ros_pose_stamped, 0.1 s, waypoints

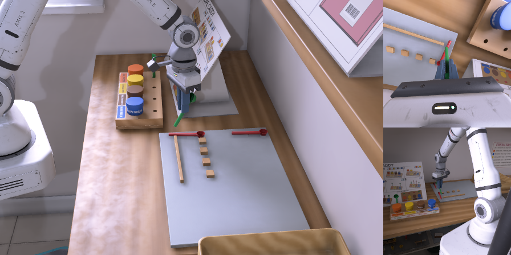R 541 -78 924, 0 -1 -100, -8 100 -1, 8. Camera 65 -1147 1626, 35 76 -55, 91 -42 1
pose: {position: {x: 0.5407, y: -0.0784, z: 0.9235}, orientation: {x: 0.040, y: -0.999, z: 0.003, w: 0.002}}
gripper: {position: 0.0084}

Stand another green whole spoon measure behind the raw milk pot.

pose: {position: {x: 0.5260, y: -0.0386, z: 0.9335}, orientation: {x: -0.051, y: -0.991, z: 0.009, w: -0.123}}
gripper: {position: 0.0004}
